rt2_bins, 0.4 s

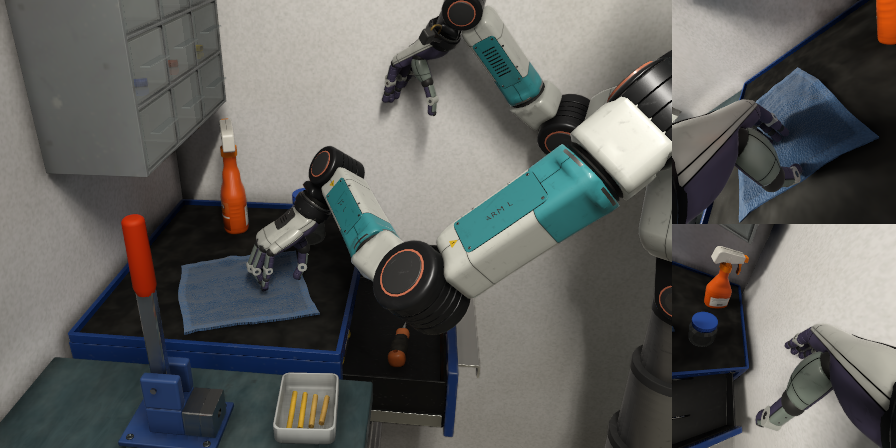R 565 9 414, 0 0 -100, 100 0 0, 93, tips 15 -10 122, 21 103 119, 4 105 123, -13 105 119, -28 101 98. L 563 347 168, 0 0 -100, -49 -87 0, 46, tips 15 -17 122, 21 -78 123, 4 -79 123, -12 -79 120, -28 -80 107. Camera -232 933 765, 66 -60 -45, -68 -73 -2

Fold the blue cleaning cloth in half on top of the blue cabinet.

0 128 128 128 128 128 128 0 128 128 128 128 128 128 128 128 128 128 128 128 128 128 128 128 128 127 128 128 128 135 128 126 128 128 131 128 128 131 128 128 131 128 128 131 128
